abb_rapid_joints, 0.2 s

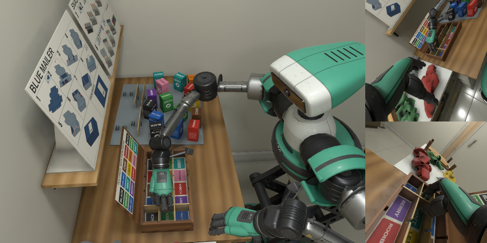R joints 94 27 -93 82 117 -44 -45, 543 63 57, 1 20 -98, 9 98 20, 19, tips 15 29 125, 24 63 125, 6 64 125, -10 41 65, -22 40 57. L joints 97 102 -59 130 115 -73 -9, 375 300 247, 0 -1 -100, -77 64 -1, 96, tips 15 12 123, 21 -106 124, 4 -106 125, -13 -107 122, -28 -104 102. Torso joints 190. Base. Camera 571 683 1026, -10 -73 -68, -99 14 -1
T_ROB_R: MoveAbsJ [94.0,27.2,-92.6,81.8,117.3,-44.0,-45.3], vmax, fine, tool0;
T_ROB_R: g_MoveTo 19.4;
T_ROB_R: Set_thumb [15.0,29.4,124.6];
T_ROB_R: Set_index [24.1,63.4,125.4];
T_ROB_R: Set_middle [6.3,64.1,125.1];
T_ROB_R: Set_ring [-9.8,40.5,65.4];
T_ROB_R: Set_little [-21.7,39.7,57.5];
T_ROB_L: MoveAbsJ [97.1,102.4,-59.1,129.7,114.7,-73.1,-9.0], vmax, fine, tool0;
T_ROB_L: g_MoveTo 96.0;
T_ROB_L: Set_thumb [15.1,12.0,123.1];
T_ROB_L: Set_index [21.1,-105.7,124.2];
T_ROB_L: Set_middle [4.0,-106.2,125.3];
T_ROB_L: Set_ring [-12.5,-106.9,121.5];
T_ROB_L: Set_little [-28.1,-104.4,102.2];
Set_torso [190.4];
Set_base [0.0,0.0,0.0];

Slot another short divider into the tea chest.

T_ROB_R: MoveAbsJ [94.1,27.4,-92.5,81.9,117.3,-44.2,-45.2], vmax, fine, tool0;
T_ROB_R: g_MoveTo 19.5;
T_ROB_R: Set_thumb [15.0,28.6,124.1];
T_ROB_R: Set_index [24.2,63.6,125.0];
T_ROB_R: Set_middle [6.3,64.6,124.9];
T_ROB_R: Set_ring [-9.8,40.5,65.9];
T_ROB_R: Set_little [-21.6,39.8,58.3];
Set_base [-0.1,0.1,0.0];
